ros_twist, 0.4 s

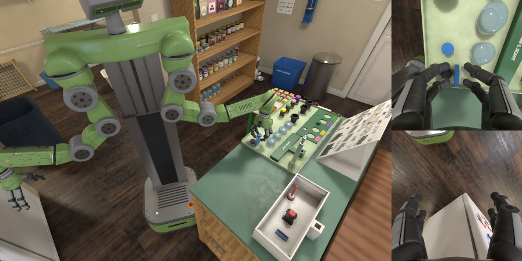R 188 -583 106, 0 0 -100, 100 -10 0, 126, tips 18 -74 147, 18 74 147, -18 74 147, -18 -74 147. L 115 595 62, 0 0 -100, 82 58 0, 26, tips 19 21 146, 18 -21 146, -18 -21 146, -18 21 146. Base. Camera 787 127 853, -72 11 -69, 22 97 -8

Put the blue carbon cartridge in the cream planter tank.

right_twist: {linear: {x: 0.000, y: 0.000, z: 0.000}, angular: {x: 0.00, y: 0.00, z: 0.00}}
right_gripper: {position: 0.126}
right_thumb: {thumb_x: 0.000, thumb_y: 0.000, thumb_z: 0.000}
right_index: {index_x: 0.000, index_y: 0.000, index_z: 0.000}
right_middle: {middle_x: 0.000, middle_y: 0.000, middle_z: 0.000}
right_ring: {ring_x: 0.000, ring_y: 0.000, ring_z: 0.000}
left_twist: {linear: {x: 0.002, y: 0.000, z: -0.039}, angular: {x: 0.00, y: 0.00, z: 0.00}}
left_gripper: {position: 0.026}
left_thumb: {thumb_x: 0.000, thumb_y: 0.000, thumb_z: 0.000}
left_index: {index_x: 0.000, index_y: 0.000, index_z: 0.000}
left_middle: {middle_x: 0.000, middle_y: 0.000, middle_z: 0.000}
left_ring: {ring_x: 0.000, ring_y: 0.000, ring_z: 0.000}
cmd_vel: {linear: {x: 0.000, y: 0.000}, angular: {z: 0.000}}
